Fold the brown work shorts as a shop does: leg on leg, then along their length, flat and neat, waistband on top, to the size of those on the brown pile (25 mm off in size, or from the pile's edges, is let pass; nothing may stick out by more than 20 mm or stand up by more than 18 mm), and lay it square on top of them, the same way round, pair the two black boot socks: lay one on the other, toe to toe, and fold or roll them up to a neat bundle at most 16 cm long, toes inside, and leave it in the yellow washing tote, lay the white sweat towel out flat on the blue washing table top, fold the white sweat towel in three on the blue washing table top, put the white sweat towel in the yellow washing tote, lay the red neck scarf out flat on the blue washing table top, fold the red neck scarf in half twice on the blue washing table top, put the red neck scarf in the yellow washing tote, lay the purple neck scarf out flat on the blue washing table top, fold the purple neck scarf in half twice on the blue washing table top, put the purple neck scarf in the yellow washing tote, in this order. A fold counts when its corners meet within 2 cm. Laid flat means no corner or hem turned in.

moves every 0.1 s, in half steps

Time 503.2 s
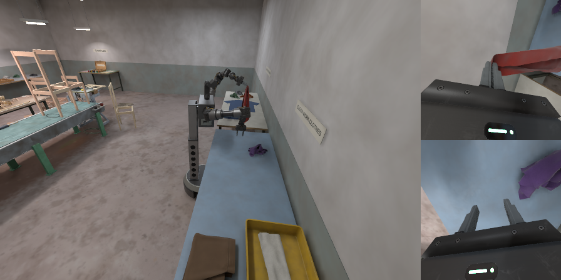C531 R590740689499600499600501502056e585647634 L616621791585543470459590514002e534609864

hold
hold
hold
hold
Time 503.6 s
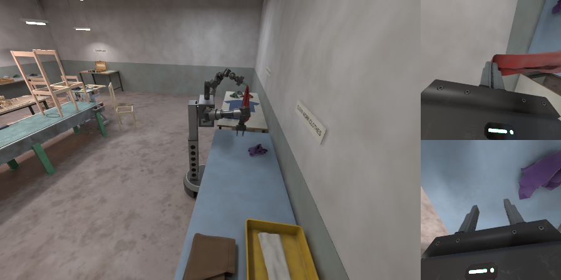C531 R590740689499600499600501502056e585647634 L616621791585543470459590514002e534609864

hold
hold
hold
hold
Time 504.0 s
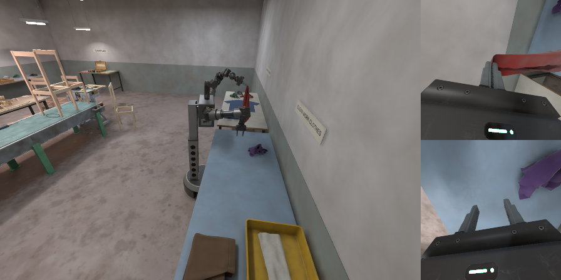C531 R590740689499600499600501502056e585647634 L616621791585543470459590514002e534609864

hold
hold
hold
hold
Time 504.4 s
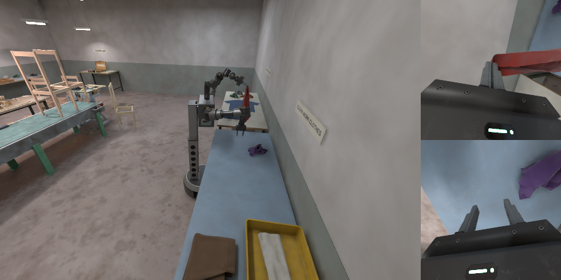C531 R590740689499600499600501502056e585647634 L616621791585543470459590514002e534609864

hold
hold
hold
hold
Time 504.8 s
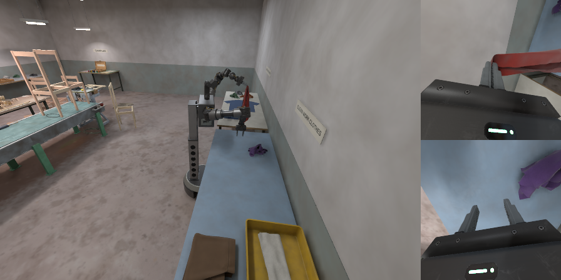C531 R590740689499600499600501502056e585647634 L616621791585543470459590514002e534609864

hold
hold
hold
hold
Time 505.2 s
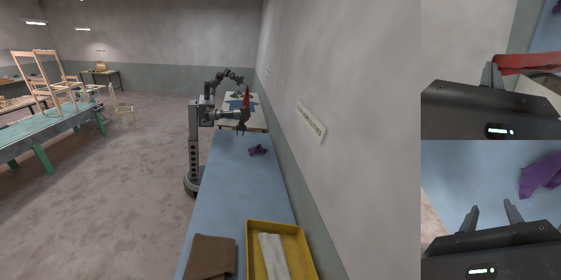C531 R590740689499600499600501502056e585647634 L616621791585543470459590514002e534609864

hold
hold
hold
hold
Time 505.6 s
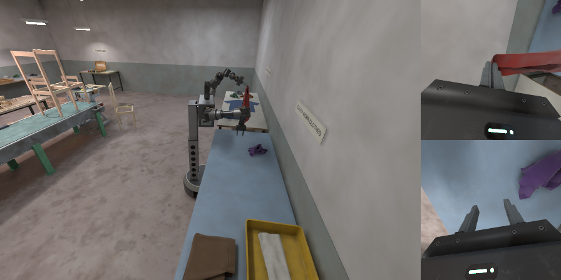C531 R590740689499600499600501502056e585647634 L616621791585543470459590514002e534609864

hold
hold
hold
hold
hold
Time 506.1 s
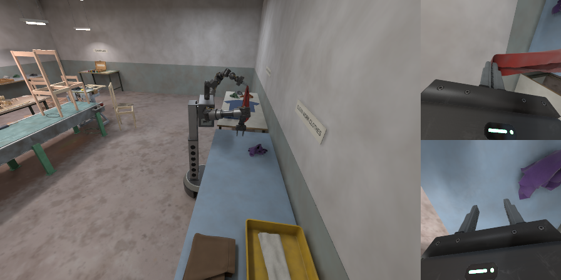C531 R590740689499600499600501502056e585647634 L616621791585543470459590514002e534609864

B499500504
B497500510
B495500518
B493500526
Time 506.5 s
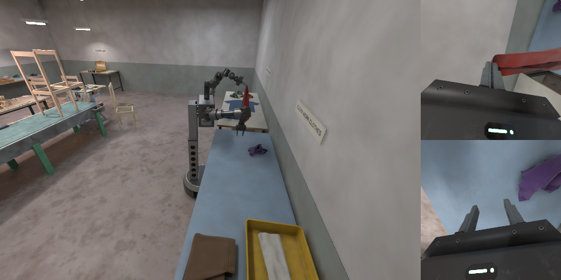C531 R590740692499600500600501504056e587647637 L614621794586543473459590513002e529609865

R498498502 L495498505 B490500533
B488500540
R498498502 B487499546
B485499552
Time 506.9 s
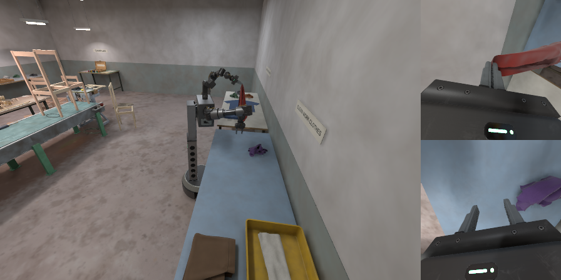C531 R590740705499600499599501516056e593647650 L601621809589543483458590508002e509609870

B483499557
R498500500 B481499563
L494498501 B480499568
B479499573
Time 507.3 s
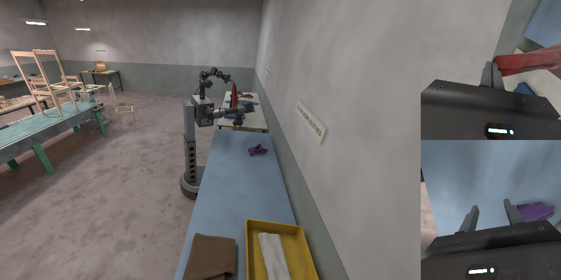C531 R585740725499600499594501534056e598647671 L577621829590543500457590500002e475609872

B478498575
R500500500 B477498579
B477498580
B476498582
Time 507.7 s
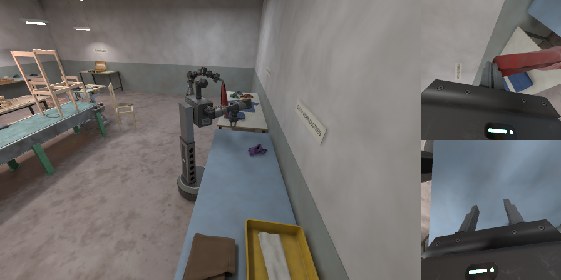C531 R575740749499600499583501555056e600647699 L542621848588543521458590490002e433609865

B476498583
B475498585
B475498584
L498498498 B475498583
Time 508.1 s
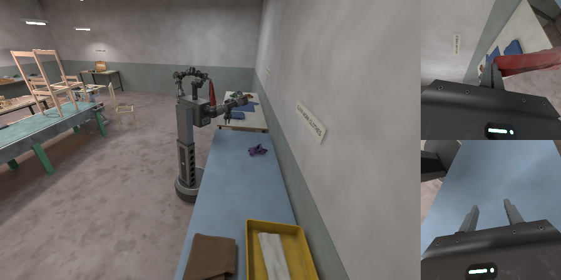C531 R558740770500600499567501575056e595647729 L501621858580543542462590480002e391609847

B476498581
B477498580
B478498576
B479498572
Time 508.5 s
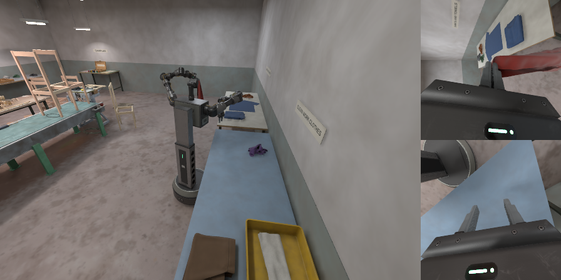C531 R537740786500600499547501588056e583647755 L460620858567543560468590471002e356610821

B480498568
B482498563
B483498556
L506500501 B484499552
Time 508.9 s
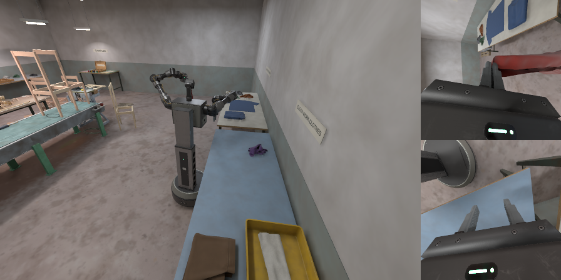C531 R518740795500600499529501596056e569647773 L429620850554543572474590466002e334610794

B486499546
B489499541
R502500500 B491499534
B493499526
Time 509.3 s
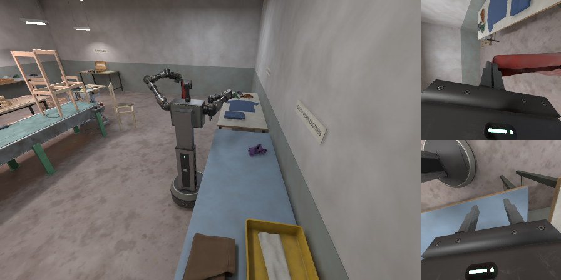C531 R505740798501600499517501599056e558647783 L410620842545543578479590463002e323609775

B494499519
R504500499 L504500501 B497499512
B498499506
L504500501 B497499502
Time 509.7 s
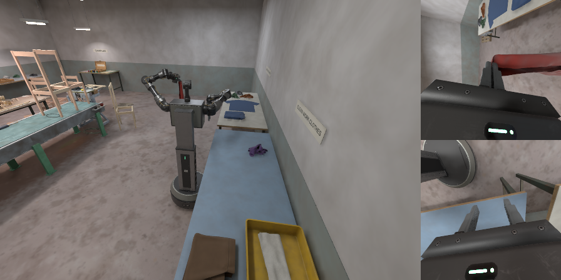C531 R501740799501600499513501599056e555647786 L404620839542543580480590462002e320609769

B493499501
B488499500
B482499498
B477499496
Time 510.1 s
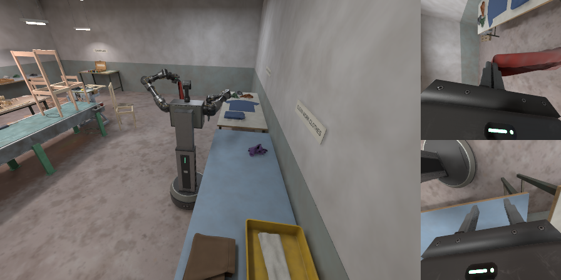C531 R500740795500600499512501599056e554647782 L403621835541543580480590461002e319609763

B472499495
B468500493
B462500492
B458500493
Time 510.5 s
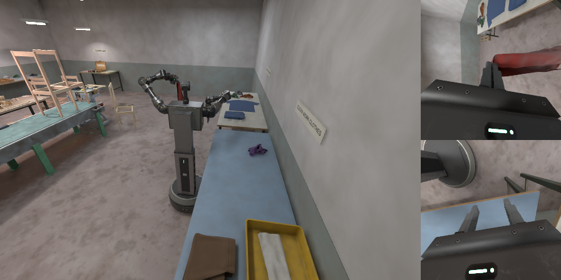C531 R498740781500600499512501599056e552647768 L401621821541543580481590462002e317609749

B454500494
B451501494
B446501494
B443501496
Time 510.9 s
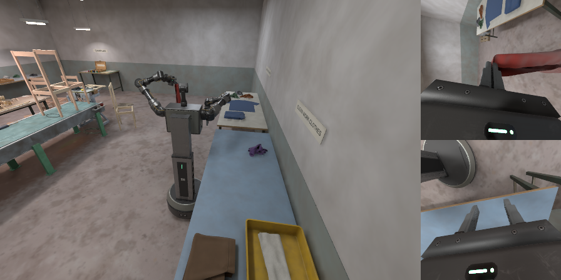C531 R496740760500600499512501599056e550647747 L399621800541543580480590462002e315609729

B439501497
B437501497
B433501498
B431501499
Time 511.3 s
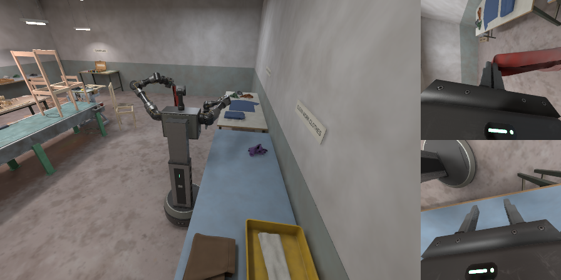C531 R493740732500600499513501599056e547647719 L396621773541543580480590462002e312609702

B430501499
B427501500
B426501501
B425501501
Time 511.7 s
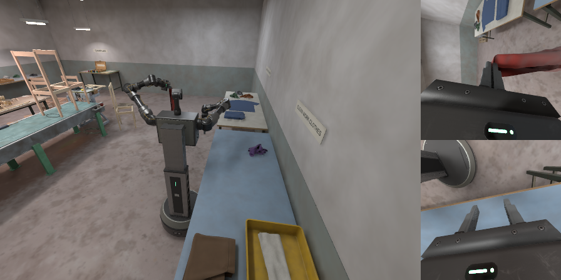C531 R489740701500600499513501599056e543647688 L393621742542543580480590462002e308609671

B426501502
B423501502
B424501503
B425500502
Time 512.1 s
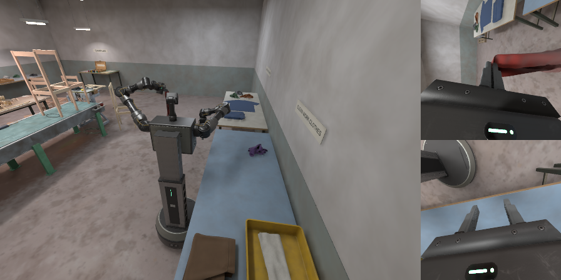C531 R485740669500600499513501599056e539647655 L388621710542543580480590462002e304609639

B427500503
B427500501
B428500500
B431500500
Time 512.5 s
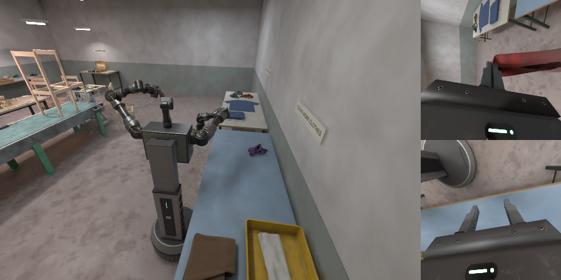C531 R481740638500600499513501599056e534647625 L384620678542543580480590462002e299609607

B432500501
B435500501
B439500500
B442500500
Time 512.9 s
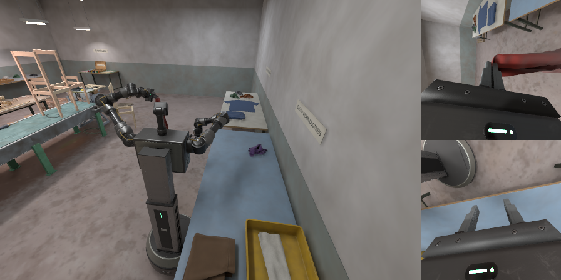C531 R477740609500600499513501599056e531647597 L380620649541543580480590462002e296609579

B446500500
B449500500
B452500500
B455500500
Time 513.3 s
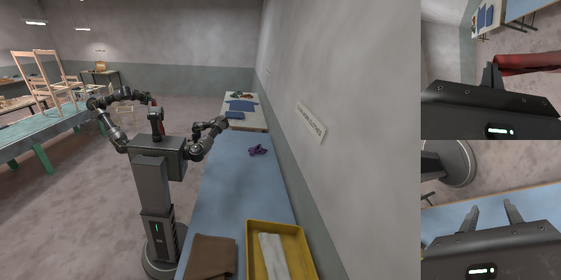C531 R474740587500600499513501599056e528647574 L377621627541543580480590462002e293609557

B461500500
B465500500
B470500500
B474500500
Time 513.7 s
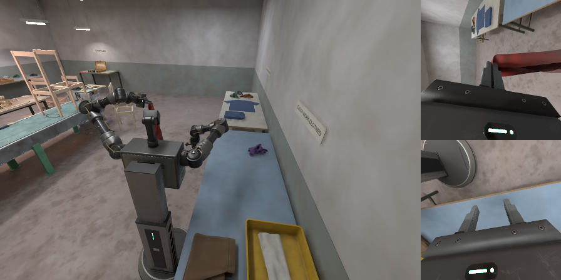C531 R472740572500600499513501599056e526647559 L375620612541543580480590462002e291609541

B480500500
B485500500
B490500500
B495500500
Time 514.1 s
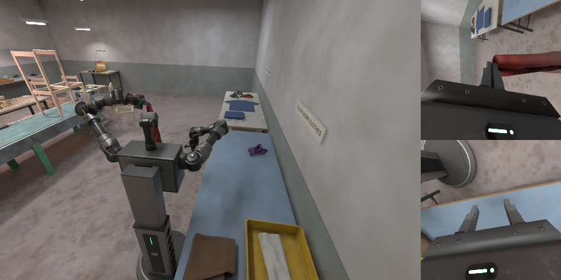C531 R471740565500600499512501599056e525647552 L374620604541543580480590462002e290609534

B498500496
B496500487
B491501474
R503500495 L505498495 B487501462
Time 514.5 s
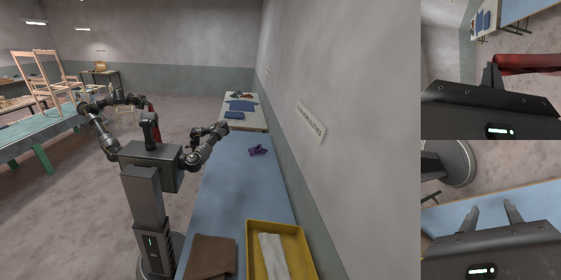C531 R475740561501600499516501599056e528647546 L379621605544543578479590462002e293609536

B483501452
B479501443
R502498498 L502498498 B477502435
R500498498 L500500500 B475502428
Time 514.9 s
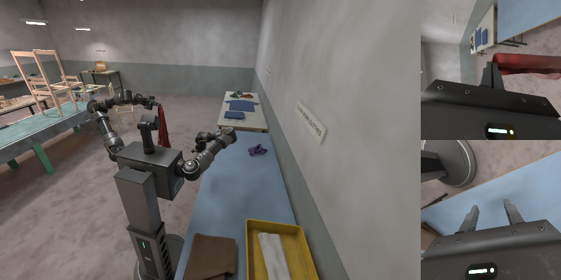C531 R489740540500600499533501594056e539647516 L403621599557543570473590467002e305609547

B473502427
B472502425
L497498496 B472502422
B473502423
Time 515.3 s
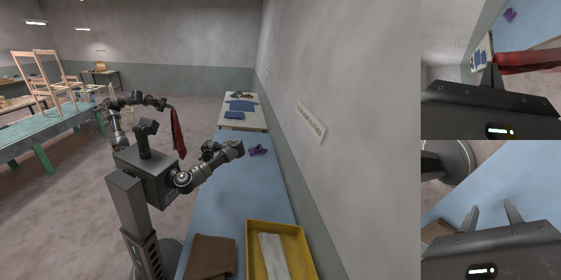C531 R502740508500600499554501584056e545647473 L431621586572543555466590474002e325609558

B474502429
L498500502500502500500 B476502434
B479502442
B482501451
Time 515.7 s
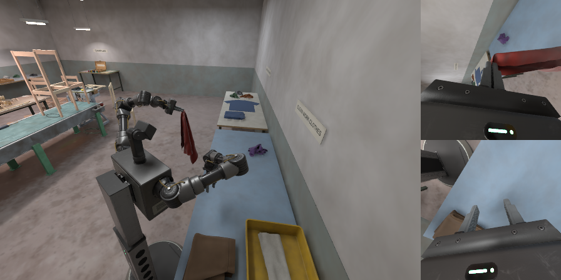C531 R506740478500600499569501572056e542647436 L453620569581543539461590482002e343609563

B486501460
B490501470
R501502504 L499502504 B494501481
B498501492
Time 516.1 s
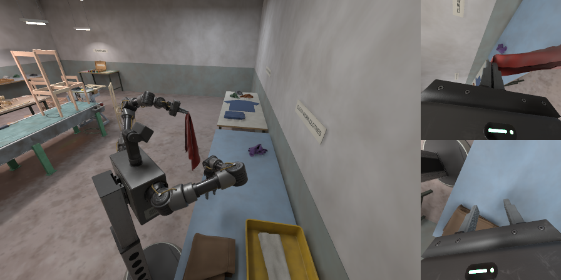C531 R506740465500600499576501565056e538647419 L462620559585543531460590485002e351609564

R499500504 L497502507500498500500 B503501492
B507501483
R502500502 L504500501 B511500471
L510500496 B515500461
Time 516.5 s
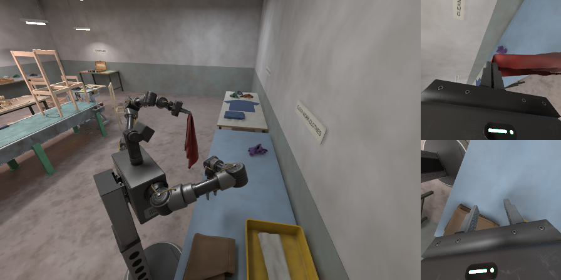C531 R509739463500600499578501562056e539647415 L468620559586543528460590486002e359609567

B519500452
R504502497 B523499443
L502500500500502500500 B526499434
B528499428
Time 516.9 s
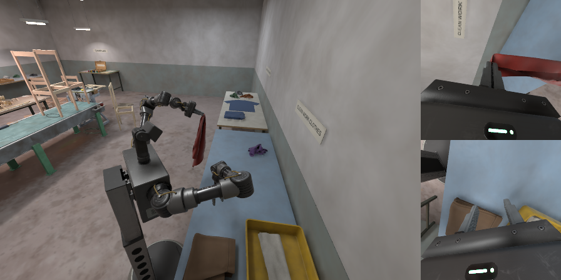C531 R520740450500600499587501549056e543647399 L495620551589543515458590493002e388609577

R502500498 B531498422
B533498418
B534497415
L503500495 B534497413
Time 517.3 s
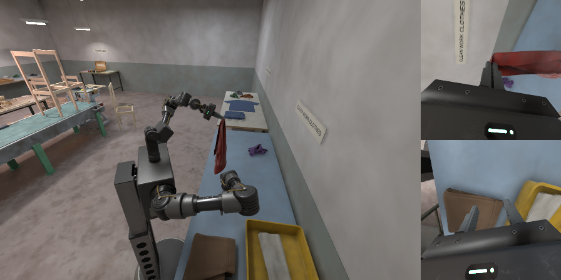C531 R533740428499600499596501528056e543647374 L531621533590543494457590503002e432609582

B534497414
R498500498 B534497417
B533497420
B531497424
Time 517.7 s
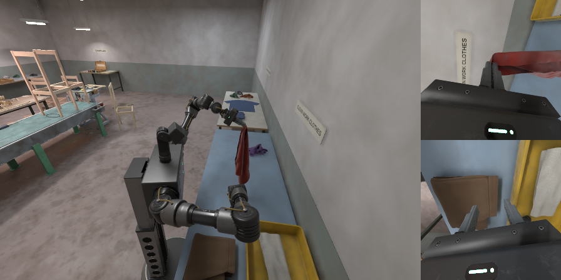C531 R540740403499600499600501505056e537647348 L564621505586543472459590513002e479609577

B529497429
B526498437
L496498501 B523498447
B520498454
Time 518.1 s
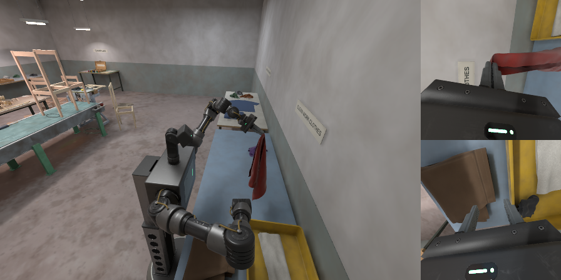C531 R541740382499600500599501485056e527647328 L585621477579543456462590521002e515609564

R498498502 B515498464
B512499474
R498498502 L494498503 B507499485
R499498504 L495498507
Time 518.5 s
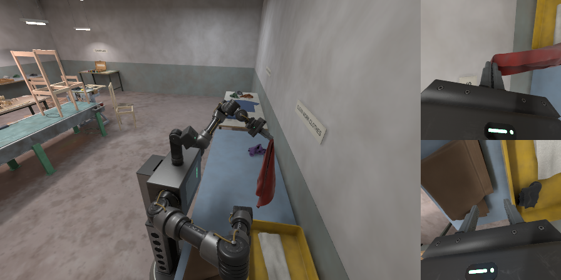C531 R541740372499600500597501477056e522647321 L592621464575543450464590524002e530609556

hold
hold
hold
hold
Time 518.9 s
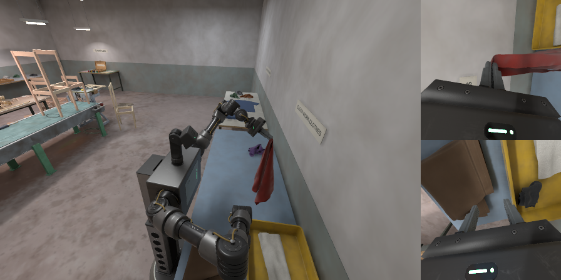C531 R540740373499600500597501477056e522647321 L591620465575543449465590524002e530610557

hold
B500500500
hold
hold
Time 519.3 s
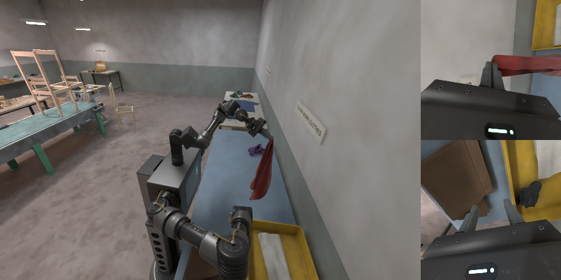C531 R541740373499600500597501477056e522647321 L591621465575543450464590524002e530610557

hold
hold
hold
hold
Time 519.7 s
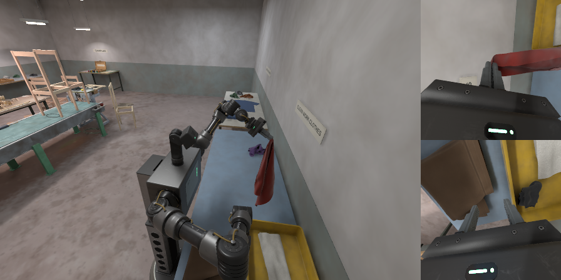C531 R541740373499600500597501477056e522647321 L591621465575543450464590524002e530610557

hold
hold
hold
hold
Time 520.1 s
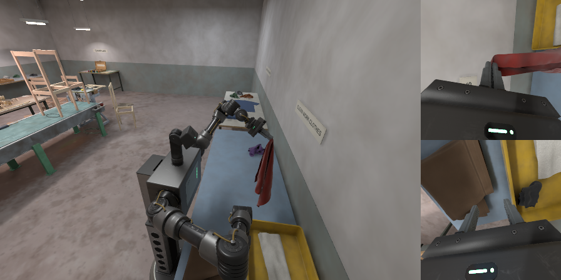C531 R541740373499600500597501477056e522647321 L591621465575543449464590524002e530610557

hold
hold
hold
hold
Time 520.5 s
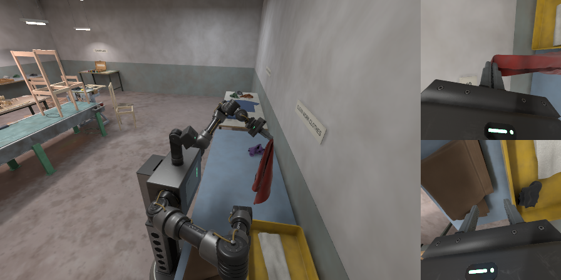C531 R541740373499600500597501477056e522647321 L591621465575543450464590524002e530610557

hold
hold
hold
hold
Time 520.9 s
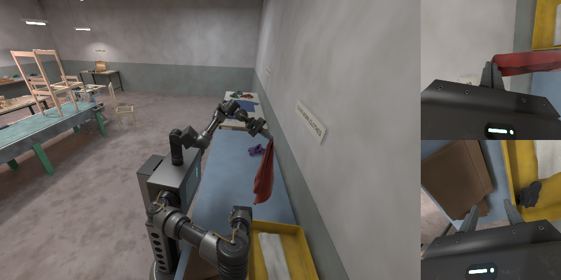C531 R541740373499600500597501477056e522647321 L591621465575543450464590524002e530610557

hold
hold
hold
hold
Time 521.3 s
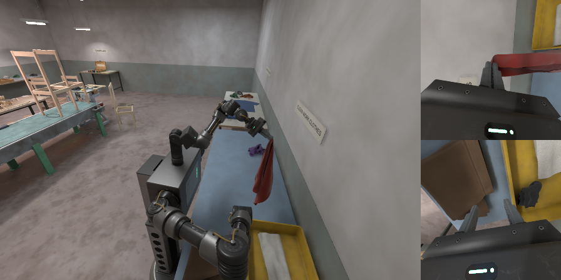C531 R541740373499600500597501477056e522647321 L591621465575543449464590524002e530610557

hold
hold
hold
hold
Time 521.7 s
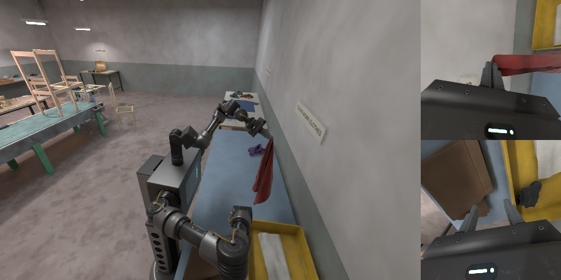C531 R541740373499600500597501477056e522647321 L591621465575543450464590524002e530610557

hold
hold
hold
hold
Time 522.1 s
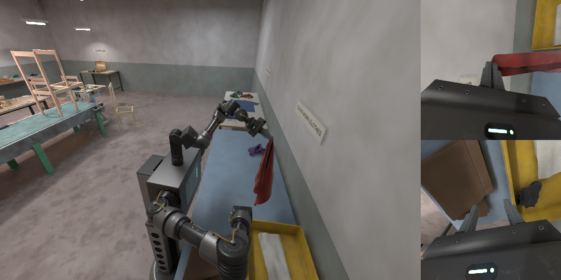C531 R541740373499600500597501477056e522647321 L591621465575543450464590524002e530610557

hold
hold
hold
hold
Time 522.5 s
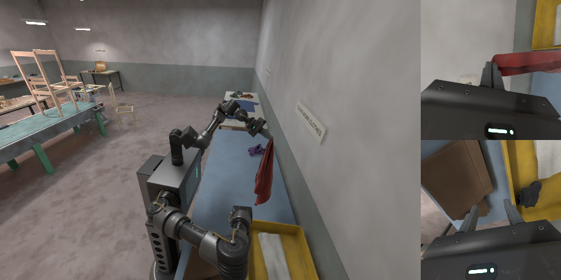C531 R541740373499600500597501477056e522647321 L591621465575543450464590524002e530610557

hold
hold
hold
hold
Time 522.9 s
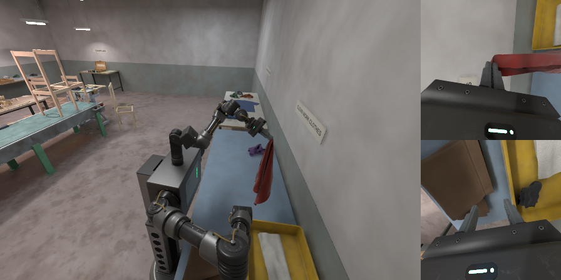C531 R541740373499600500597501477056e522647321 L591621465575543450464590524002e530610557

hold
hold
hold
hold
